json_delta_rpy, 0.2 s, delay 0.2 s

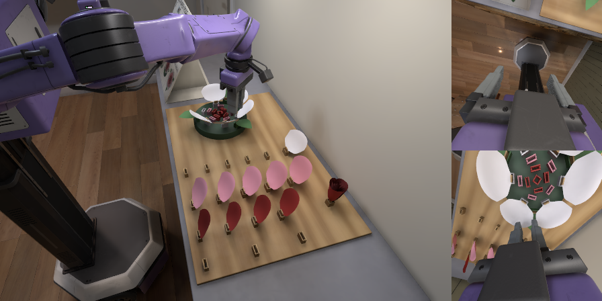R 592 -143 129, -3 3 -100, 75 66 0, 21. L 270 107 257, 0 0 -100, 0 -100 0, 94. Base. Camera 387 -716 557, 21 68 -71, 95 -30 -1

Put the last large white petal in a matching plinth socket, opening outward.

{"right": {"position": {"x": 11.8, "y": -13.6, "z": -1.4}, "rotation": {"roll": 0.0, "pitch": 0.1, "yaw": -15.5}}}
